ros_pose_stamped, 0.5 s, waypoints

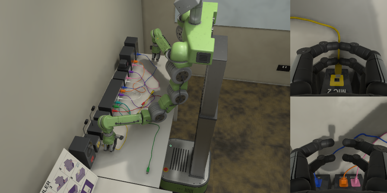R 355 -521 925, 1 0 -100, -1 100 0, 14, tips 19 -15 131, 18 15 131, -18 15 131, -18 -15 131. L 454 405 883, 1 1 -100, -2 100 1, 0, tips 18 6 132, 18 -6 132, -18 -8 131, -18 8 131. Base. Camera -31 1261 2249, 20 -69 -70, -97 -24 -4
right_pose: {position: {x: 0.3552, y: -0.5210, z: 0.9255}, orientation: {x: -0.004, y: 1.000, z: -0.002, w: 0.003}}
right_gripper: {position: 0.0141}
right_thumb: {thumb_x: 0.0188, thumb_y: -0.0150, thumb_z: 0.1310}
right_index: {index_x: 0.0184, index_y: 0.0151, index_z: 0.1305}
right_middle: {middle_x: -0.0184, middle_y: 0.0149, middle_z: 0.1308}
right_ring: {ring_x: -0.0184, ring_y: -0.0149, ring_z: 0.1306}
left_pose: {position: {x: 0.4542, y: 0.4055, z: 0.8830}, orientation: {x: -0.011, y: 1.000, z: 0.003, w: 0.003}}
left_gripper: {position: 0.0000}
left_thumb: {thumb_x: 0.0182, thumb_y: 0.0059, thumb_z: 0.1324}
left_index: {index_x: 0.0184, index_y: -0.0057, index_z: 0.1325}
left_middle: {middle_x: -0.0184, middle_y: -0.0076, middle_z: 0.1310}
left_ring: {ring_x: -0.0184, ring_y: 0.0083, ring_z: 0.1307}
base: {forward: 0.0000, left: 0.0000, turn_left: 0.000}

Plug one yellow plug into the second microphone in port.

right_pose: {position: {x: 0.3556, y: -0.5207, z: 0.9254}, orientation: {x: -0.004, y: 1.000, z: -0.002, w: 0.002}}
right_gripper: {position: 0.0147}
right_thumb: {thumb_x: 0.0188, thumb_y: -0.0149, thumb_z: 0.1303}
right_index: {index_x: 0.0184, index_y: 0.0151, index_z: 0.1302}
right_middle: {middle_x: -0.0184, middle_y: 0.0152, middle_z: 0.1303}
right_ring: {ring_x: -0.0184, ring_y: -0.0154, ring_z: 0.1304}
left_pose: {position: {x: 0.4649, y: 0.4051, z: 0.8922}, orientation: {x: -0.006, y: 0.998, z: 0.018, w: -0.065}}
left_thumb: {thumb_x: 0.0182, thumb_y: -0.0042, thumb_z: 0.1243}
left_index: {index_x: 0.0184, index_y: 0.0103, index_z: 0.1215}
left_middle: {middle_x: -0.0184, middle_y: 0.0054, middle_z: 0.1229}
left_ring: {ring_x: -0.0184, ring_y: -0.0047, ring_z: 0.1227}
base: {forward: 0.0002, left: 0.0000, turn_left: 0.000}
